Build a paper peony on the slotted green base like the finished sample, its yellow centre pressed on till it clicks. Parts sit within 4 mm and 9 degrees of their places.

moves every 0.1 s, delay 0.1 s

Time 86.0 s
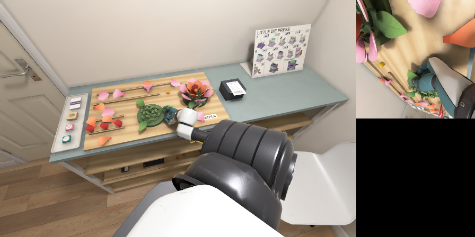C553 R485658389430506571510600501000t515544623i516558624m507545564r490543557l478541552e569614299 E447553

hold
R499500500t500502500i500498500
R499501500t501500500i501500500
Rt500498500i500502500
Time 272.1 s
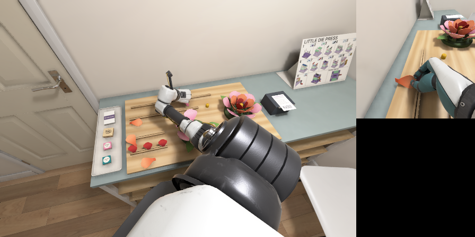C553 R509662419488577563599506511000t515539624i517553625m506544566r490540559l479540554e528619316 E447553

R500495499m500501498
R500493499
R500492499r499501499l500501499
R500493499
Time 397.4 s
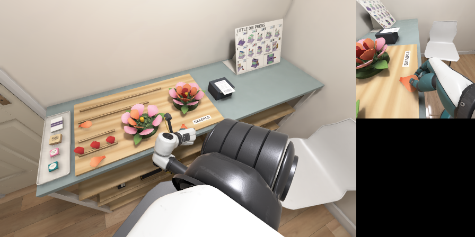C553 R512664356492576564599501511000t520542624i515562625m507544570r490540562l479539556e545630267 E447553

R499499500m500500497r500500497l500500498
R500498500
R500496500m500500497r500501497l500500498
R500495500
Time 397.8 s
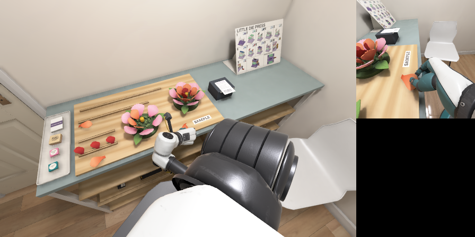C553 R512663356493577564599500511000t522545622i516557624m507544567r490540559l479539553e546630267 E447553

R499494500i502490496m500500497r500501498l500501498
R499494499t496505498i501495498m500500497
R499493499t496501500i500499500m500501498r499501499l500501499
R499493499
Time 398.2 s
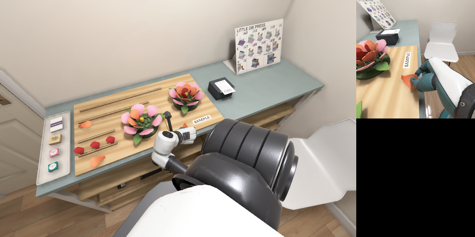C553 R512661356493577563599500511000t520545622i516558624m507544563r490542557l479540552e545630267 E447553

R499493500i500497499r500501499l500501500
R499495500t499503499
R499496500t500503499r500501500
hold
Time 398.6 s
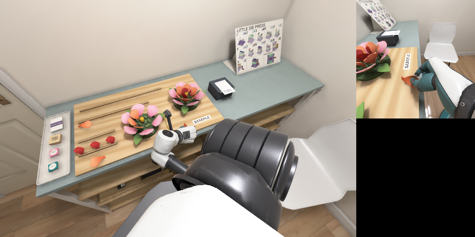C553 R512659356493577563599500511000t518544623i516558624m507545563r490543556l478541551e546630267 E447553

R499497500
R498492500t501504499
R498484500
R495475500
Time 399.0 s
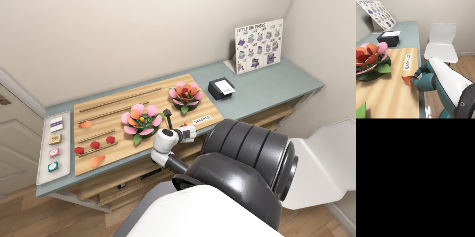C553 R512656356493577563599500511000t519545623i516558624m507545563r490543557l478541551e545630268 E447553

R491469501
R484466502
R479465503
R479468503
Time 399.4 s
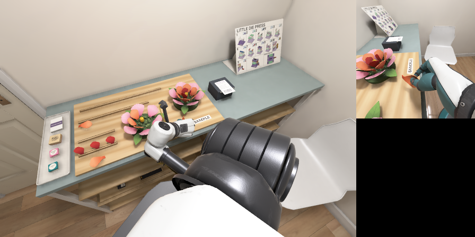C553 R506643357493577563599500511000t519545623i516558624m507545563r490543557l478541551e538632271 E447553

R482474502
R489485501
hold
hold
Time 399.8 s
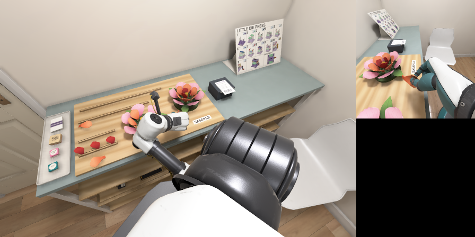C553 R502637357493577563599500511000t519545623i516558624m507545563r490543557l478541551e531633273 E447553

R500499499
hold
hold
R499492501
R500486502501499500500
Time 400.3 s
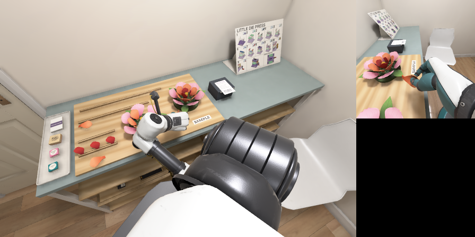C553 R502637357493577563599500511000t519545623i516558624m507545563r490543557l478541551e531633274 E447553

R499482500
R497483496
R497488496
hold
